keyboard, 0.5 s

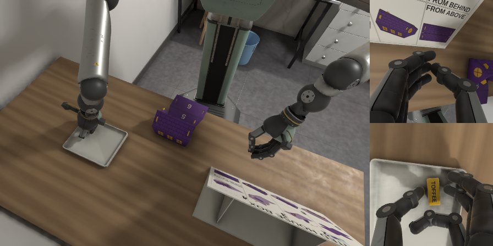R -359 755 408, -38 92 8, 21 1 98, 31, tips 0 -20 145, 23 34 147, 0 28 146, -23 -21 98. L 257 619 269, -43 86 -27, -86 -30 40, 0, tips 0 8 145, 23 -2 146, 0 -7 148, -23 -5 146. Camera 1577, 4 86 51, 100 -5 0

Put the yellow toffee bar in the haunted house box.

R> r6 z2 thumb 0 1 0
